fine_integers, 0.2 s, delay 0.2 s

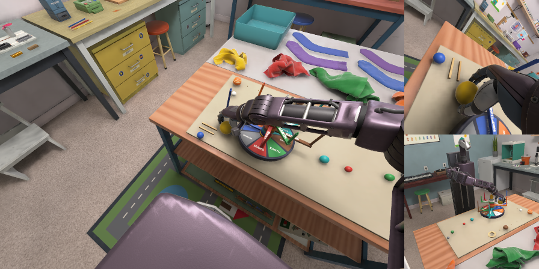R 433 164 39, 0 0 -100, 34 94 0, 55, tips 13 5 105, 20 73 105, 5 73 106, -8 34 55, -18 33 50. Base. Camera 107 40 514, 43 32 -85, 59 -80 0
43263,16399,3883,-5480,-30933,32,5511,1278,524,10451,1974,7286,10532,545,7305,10555,-849,3400,5507,-1820,3289,4954,0,0,0

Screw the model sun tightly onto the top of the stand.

43299,16448,3541,-5478,-30944,20,3353,1277,1015,10451,1980,6890,10536,544,6630,10558,-858,3377,5526,-1756,3310,4915,5,6,-2
